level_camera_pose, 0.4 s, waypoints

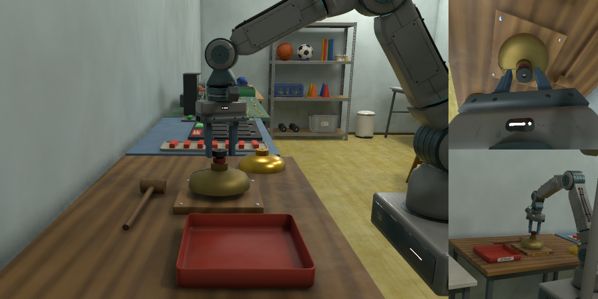R -8 217 896, -1 100 0, -93 -1 -37, 47. Camera 338, 0 23 97, 100 0 0
R498554474499600500407499463047

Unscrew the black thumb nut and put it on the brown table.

R498554474498600500409499459022
